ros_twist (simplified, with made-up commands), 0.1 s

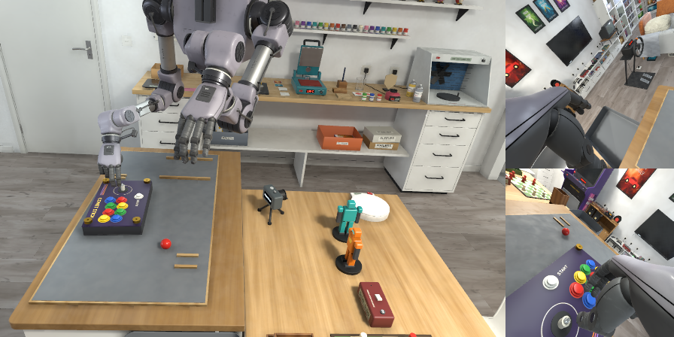R 342 -231 994, 1 1 -100, 82 57 1, 34, tips 15 22 124, 23 72 126, 5 71 125, -12 41 61, -27 38 56. L 589 255 1362, 0 0 -100, -100 0 0, 96, tips 15 12 123, 26 -105 124, 5 -106 125, -16 -106 122, -40 -102 103. Base. Camera 1229 645 1723, -82 -32 -48, -40 92 7

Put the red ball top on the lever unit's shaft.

right_twist: {linear: {x: 0.156, y: 0.033, z: -0.011}, angular: {x: -0.04, y: 0.05, z: 0.36}}
right_gripper: {position: 0.043}
right_thumb: {thumb_x: 0.000, thumb_y: 0.000, thumb_z: 0.000}
right_index: {index_x: 0.000, index_y: 0.000, index_z: 0.000}
right_middle: {middle_x: 0.000, middle_y: 0.000, middle_z: 0.000}
right_ring: {ring_x: 0.000, ring_y: 0.000, ring_z: 0.000}
right_little: {little_x: -0.001, little_y: 0.000, little_z: 0.010}
left_twist: {linear: {x: 0.000, y: 0.000, z: 0.000}, angular: {x: 0.00, y: 0.00, z: 0.00}}
left_gripper: {position: 0.096}
left_thumb: {thumb_x: 0.000, thumb_y: 0.000, thumb_z: 0.000}
left_index: {index_x: 0.000, index_y: 0.000, index_z: 0.000}
left_middle: {middle_x: 0.000, middle_y: 0.000, middle_z: 0.000}
left_ring: {ring_x: 0.000, ring_y: 0.000, ring_z: 0.000}
left_little: {little_x: 0.000, little_y: 0.000, little_z: 0.000}
cmd_vel: {linear: {x: 0.000, y: 0.000}, angular: {z: 0.00}}
